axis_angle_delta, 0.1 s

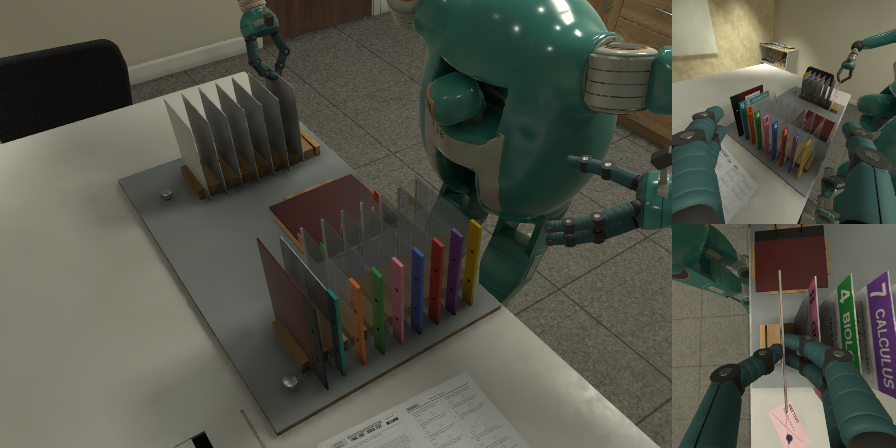R 252 -464 232, 3 46 -89, 99 -12 -3, 0, tips 0 -7 144, 12 6 146, -12 6 146. L 328 334 403, 40 -87 -27, -89 -44 9, 126, tips 0 75 145, 12 -74 147, -12 -74 147. Base. Camera 992 632 947, -48 -57 -67, -76 65 0

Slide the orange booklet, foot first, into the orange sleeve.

right position: 0.3 1.1 2.3; thumb: 0.0 2.5 -1.6; index: 0.0 -2.0 -1.1; middle: 0.0 -1.9 -1.1
left position: 0.0 0.0 0.0
